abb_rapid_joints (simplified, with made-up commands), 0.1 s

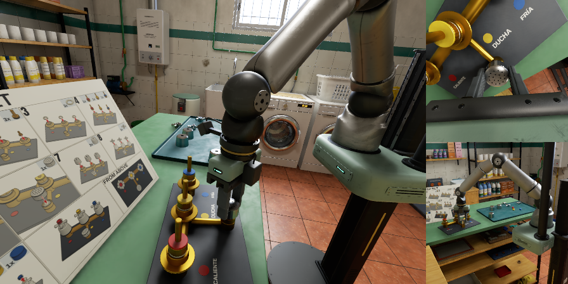R joints -36 43 -3 90 3 47 -107, 514 329 932, 0 1 -100, -64 -76 0, 39. Torso joints 573. Base. Camera 578 654 1210, -5 -92 -39, -100 2 8
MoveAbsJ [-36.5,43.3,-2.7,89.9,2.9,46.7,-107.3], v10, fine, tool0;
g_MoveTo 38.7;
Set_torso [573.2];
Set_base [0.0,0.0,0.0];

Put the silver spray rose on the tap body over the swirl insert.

MoveAbsJ [-36.3,43.8,-2.6,90.1,2.8,46.0,-107.3], v40, fine, tool0;
g_MoveTo 28.7;
Set_base [-0.2,0.0,0.0];
